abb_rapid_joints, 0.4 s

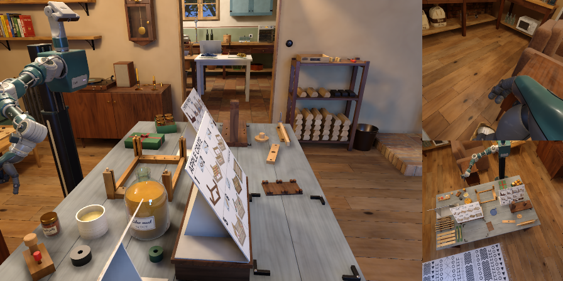R joints 54 77 -64 52 46 -85 140, 372 -786 134, 20 -36 -91, -87 -50 0, 60, tips 15 9 125, 24 84 125, 6 84 125, -10 40 66, -22 39 60. Torso joints 688. Base. Camera 1244 -1381 656, -23 89 -40, 97 24 -1
MoveAbsJ [53.7,76.6,-64.3,52.5,45.9,-84.7,139.7], vmax, fine, tool0;
g_MoveTo 60.2;
Set_thumb [15.0,8.8,124.6];
Set_index [24.0,83.8,125.4];
Set_middle [6.3,84.4,125.5];
Set_ring [-9.9,40.3,65.7];
Set_little [-21.6,39.4,59.5];
Set_torso [688.3];
Set_base [0.0,0.0,0.0];

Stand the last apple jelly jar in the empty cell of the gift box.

MoveAbsJ [53.6,77.2,-64.2,53.6,46.1,-85.1,140.1], vmax, fine, tool0;
g_MoveTo 60.6;
Set_thumb [15.2,8.1,124.5];
Set_index [23.8,83.5,125.4];
Set_middle [6.3,84.0,125.5];
Set_ring [-9.9,40.4,65.3];
Set_little [-21.0,38.7,58.7];
Set_base [41.2,-59.2,7.0];
